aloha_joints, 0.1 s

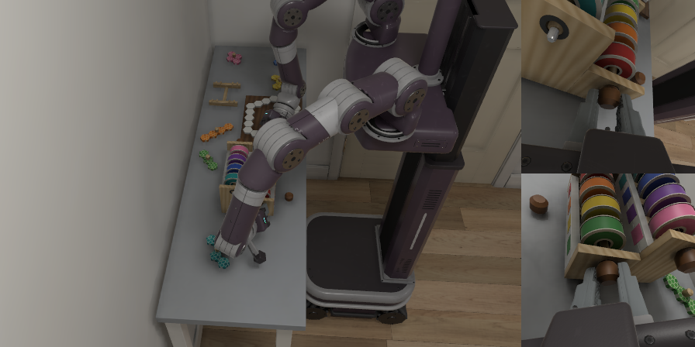R joints -15 52 59 82 -47 -70 -51, 364 54 54, 34 81 -48, 83 -1 56, 24. L joints 37 84 3 72 -148 -75 41, 369 277 54, -23 -81 -54, -92 0 40, 24. Torso joints 802. Base. Camera 310 1069 1106, 5 -66 -75, -100 -7 0
[0.641, 1.466, 0.051, 1.256, -2.584, -1.307, 0.718, 0.25, -0.265, 0.906, 1.028, 1.429, -0.829, -1.214, -0.886, 0.25, 0.802, 0.000, 0.000, 0.000]

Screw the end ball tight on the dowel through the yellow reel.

[0.724, 1.306, 0.179, 1.456, -2.359, -1.080, 0.126, 0.20, -0.244, 0.898, 0.932, 1.468, -0.971, -1.084, -0.616, 0.20, 0.802, 0.000, 0.000, 0.000]
